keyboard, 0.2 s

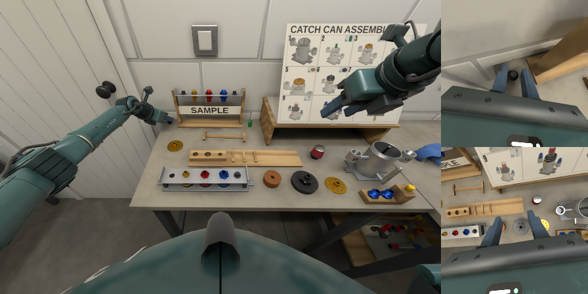R 280 218 330, -5 86 50, 100 0 9, 50. L -242 446 621, 35 69 63, 87 0 -49, 26. Base. Head 0 46. Camera 477, 0 72 70, 100 0 0

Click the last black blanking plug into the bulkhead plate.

L> f3
